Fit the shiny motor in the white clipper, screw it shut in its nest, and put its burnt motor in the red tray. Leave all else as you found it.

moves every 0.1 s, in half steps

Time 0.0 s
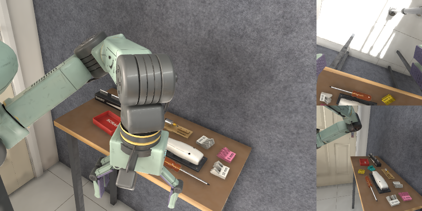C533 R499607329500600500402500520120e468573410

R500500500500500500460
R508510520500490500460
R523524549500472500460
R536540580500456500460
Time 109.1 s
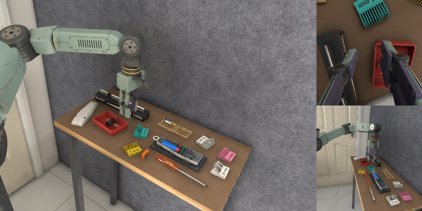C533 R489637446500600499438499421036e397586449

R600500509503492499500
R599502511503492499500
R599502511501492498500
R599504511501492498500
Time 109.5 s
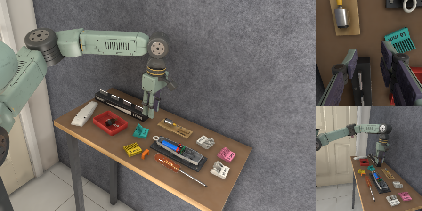C533 R510638448500600499443499418036e418586448

R596514509501492498500
R583526508501494498500
R557526506503496499500
R527514504
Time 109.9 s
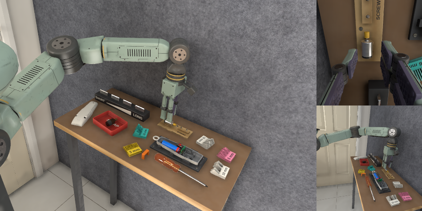C533 R525642449499600500446499416036e435590444

hold
hold
hold
R499518502498500499495
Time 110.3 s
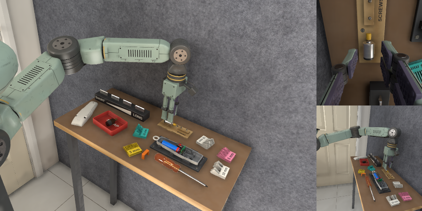C533 R525642450500600500446500416036e435590444

R501534503
R500536504500500500500
R499522502
R498510499
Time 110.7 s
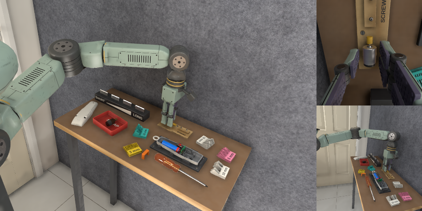C533 R525648450500600500446500416031e435593445

hold
hold
hold
R500500500500500500485
hold
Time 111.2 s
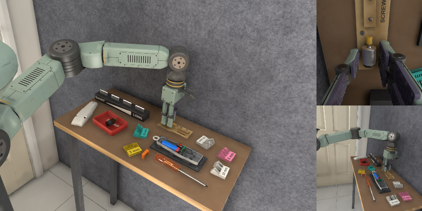C533 R525648450500600500446500416027e435593445

hold
hold
hold
hold
R500496500
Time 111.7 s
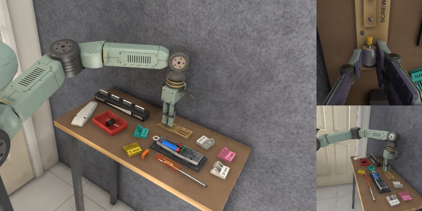C533 R525648450500600500446500416020e435593445

R500490500
R500476500
R500462500
R504456487
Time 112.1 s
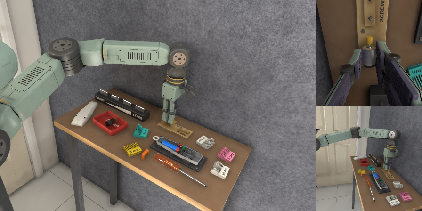C533 R525644450500600500446500416020e435591445

R514462462
R523474436
R530484417
R531492410
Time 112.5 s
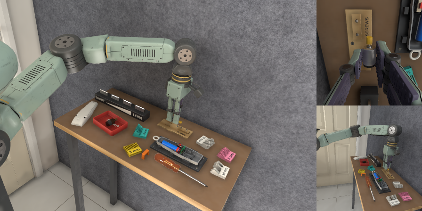C533 R529638439500600500446500416020e439587442

R533496407
R532500409
R533500407
R530508412
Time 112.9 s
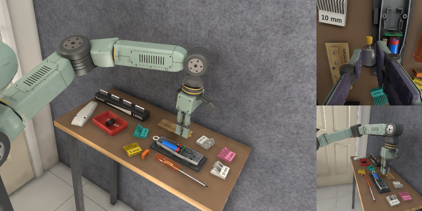C533 R535637419500600500446500416020e448586437

R526518426
R519522444
R513516464
R507510481
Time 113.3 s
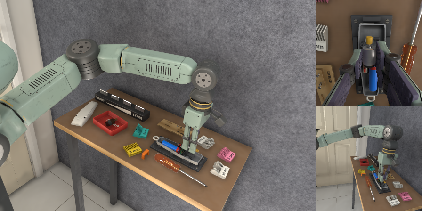C533 R540641407500600500446500416020e454587433

hold
hold
R500498500
hold
hold
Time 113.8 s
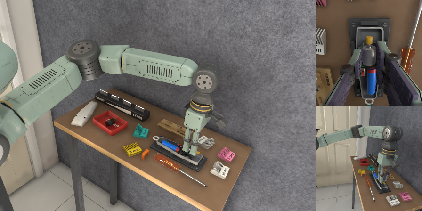C533 R540642406500600500446500416020e454587433

R498512499
R496524498500502500500
R497526501
R499516502
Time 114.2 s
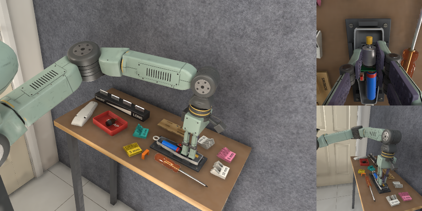C533 R540645406500600500445500416020e454589434

hold
hold
hold
R500500500500500500514
hold
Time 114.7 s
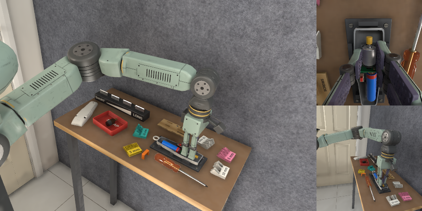C533 R540646406500600500445500416020e454589434

hold
hold
hold
hold
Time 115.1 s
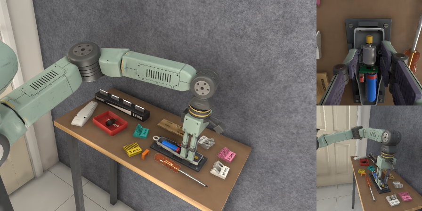C533 R540646406500600500445500416034e454589434

R500496500
R500480500
R496466500
R471468499
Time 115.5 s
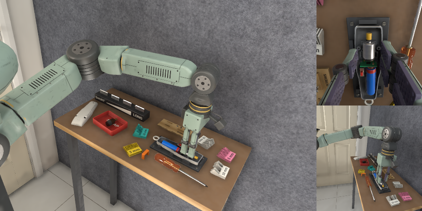C533 R539642406500600500445500416034e453588433

R445480498
R421490497
R410496498500498500500
R402500496e420504541
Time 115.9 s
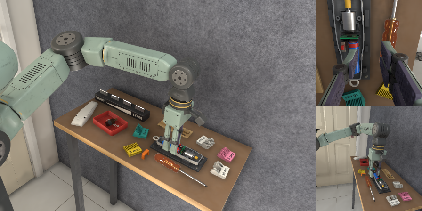C533 R522640406501600501446501416034e441584439

R404504495e426524541
R415514496e434526534
R429518498
R459514497
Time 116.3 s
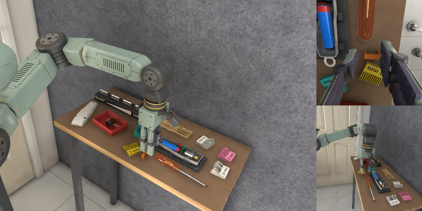C533 R506642405501600501446501416034e427588446

R485506499
hold
hold
R500520500500500500503
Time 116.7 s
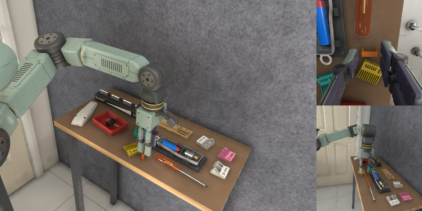C533 R505643405500600500446500416034e425588447

R501538498
R501538498
R500522500
hold
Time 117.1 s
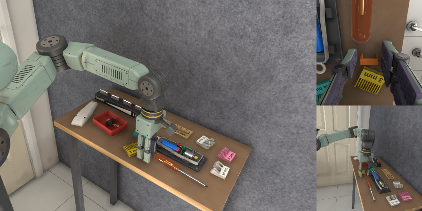C533 R505649405500600500446500416037e426591447

hold
hold
R500500500500500500483
hold
hold
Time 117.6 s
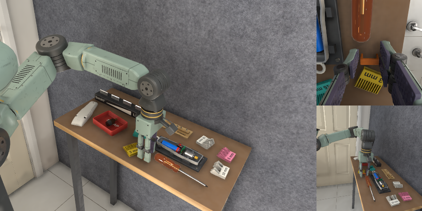C533 R505649405500600500446500416029e426591448

hold
hold
hold
R500500500500500500491
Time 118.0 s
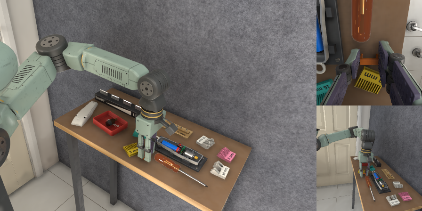C533 R505649405500600500446500416027e426591448

hold
R500496500
R500492500
R500474500
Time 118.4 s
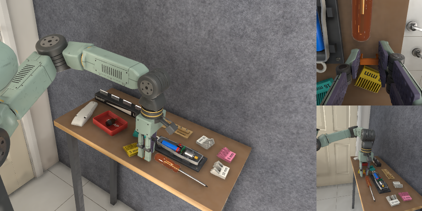C533 R505648405500600500446500416027e426590447

R500450500
R513442500
R538458501
R564480502
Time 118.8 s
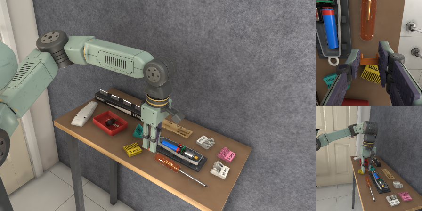C533 R510638405500600500446500416027e428586445

R581492504
R589496506500502500500
R591498505
R585504504
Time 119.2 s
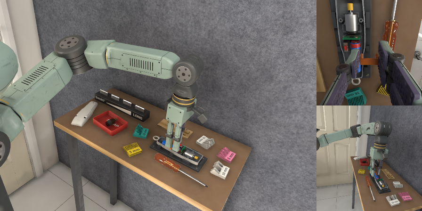C533 R528638406499600499445499416027e443587439

R574512503
R556516503
R536512504
R519506503
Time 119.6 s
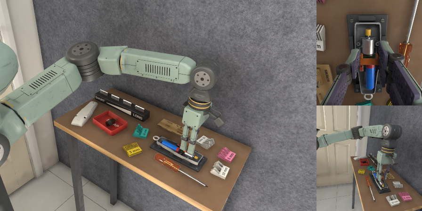C533 R539640407500600500445500416027e453589434

hold
hold
hold
R500508500
R500514500
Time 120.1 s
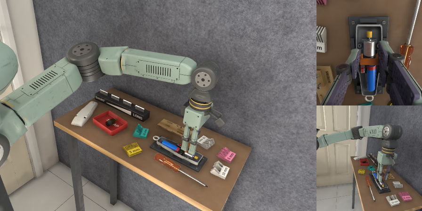C533 R539640406500600500445500416027e454590434

R499522502
R499522502
R500522500
R500518500
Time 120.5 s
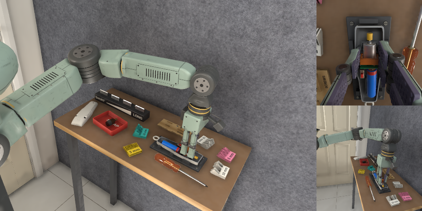C533 R539645407500600500445500416027e454592435

R500518500
R500518500
R500520500
R500518500
R500510500
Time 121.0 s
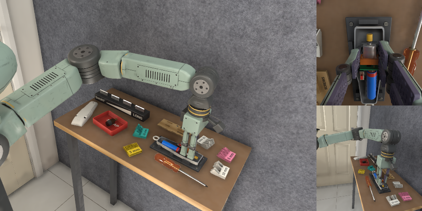C533 R539645407500600500445501416027e454592435

R500502500
R500500500
hold
hold
R500500500500500500525
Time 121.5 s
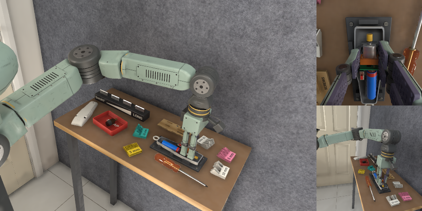C533 R539645407500600500445500416027e454592435

hold
hold
hold
hold
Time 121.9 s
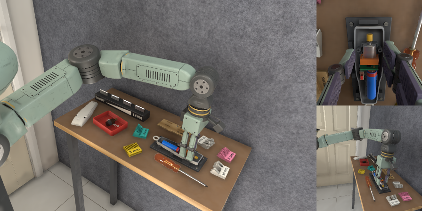C533 R539645407500600500445500416047e454592435

hold
hold
hold
R500490500
R500470500
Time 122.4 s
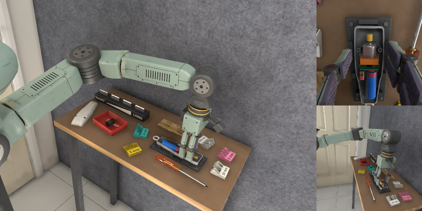C533 R539645407500600500445500416053e454592435

R485460508500506500500
R458466522500514500500
R430480537500524500500
R412490548500532500500
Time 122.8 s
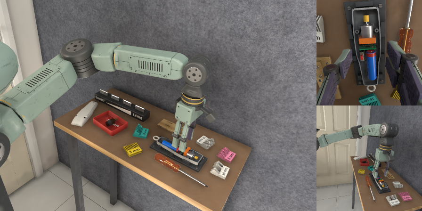C533 R531638411500600500438500422052e446588438

R405496551500534500500
R400500553499536502500
R401500551499536502500
R400500553499536502500
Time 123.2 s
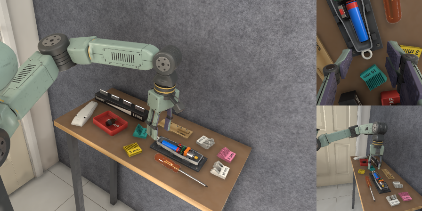C533 R511638421501600500420501440053e425590447

R400500553499536502500
R400502553499536502500
R403502552499536502500
R402500554500536500500e391502500
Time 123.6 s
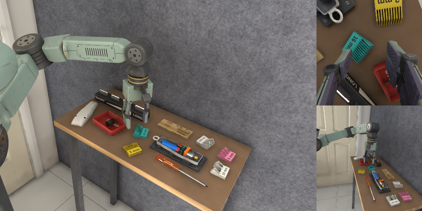C533 R491638432501600500407500462053e404594451

R399500555502536501500e390498492
R397500554501536503500e393504487
R401500551499536502500e398494476
R403500552499536502500e401496471
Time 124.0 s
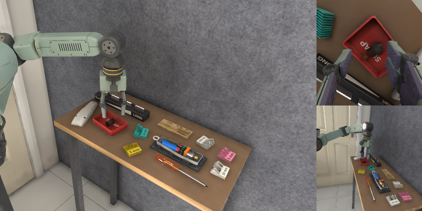C533 R470638443501600500401501487053e381593448

R401500551501536503500e406504469
R403502552499536502500e409502464
R405510551499534502500e417502461
R416522543500530500500
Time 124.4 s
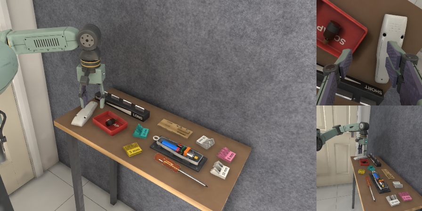C533 R450638454500600499401501512052e362594441

R443526530502520501500
R472514515502510501500
hold
hold
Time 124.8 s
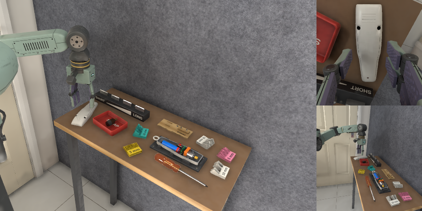C533 R442641457501600500402501522053e355598438

hold
R502536501
R502566501
R501562498
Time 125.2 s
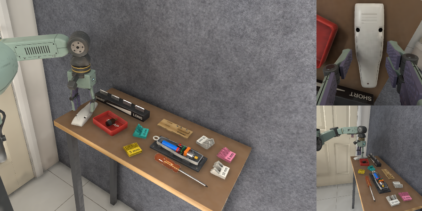C533 R442648458500600500402500522053e355601439

R501528498
R500508500500500500500
hold
hold
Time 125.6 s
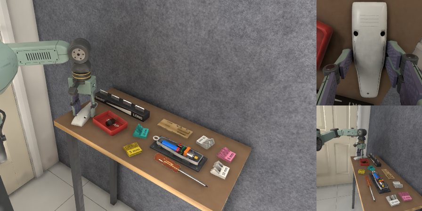C533 R442652458500600500402500522053e355603439

hold
R500498500500500500488
R500500500
hold
hold
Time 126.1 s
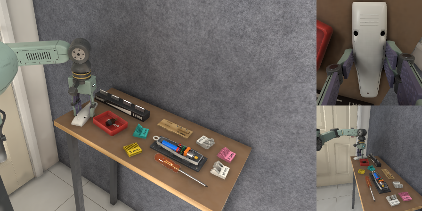C533 R442652458500600500402500522046e355603439

hold
hold
R500500500
R500494500
R500482500
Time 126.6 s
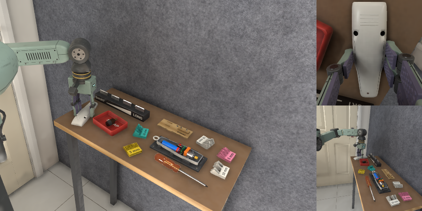C533 R442652458500600500402500522045e355602439

R500450500
R504424497500498500500
R528432485500488500500
R557462470499478502500
